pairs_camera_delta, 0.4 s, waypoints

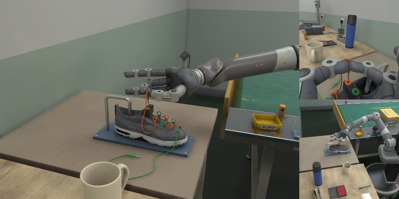R -5 -19 806, -81 27 -52, -58 -35 74, 0, tips 0 -11 157, 30 98 175, 0 9 160, -30 102 174. Camera 452, 1 -93 -37

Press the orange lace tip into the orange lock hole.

position x=+0 y=+6 z=+7 rotation rx=-4.2 ry=-0.6 rz=+1.6 thumb thumb_x=+0 thumb_y=+17 thumb_z=-12 index index_x=+0 index_y=+0 index_z=+0 middle middle_x=+0 middle_y=-28 middle_z=-21 ring ring_x=+0 ring_y=+5 ring_z=-4
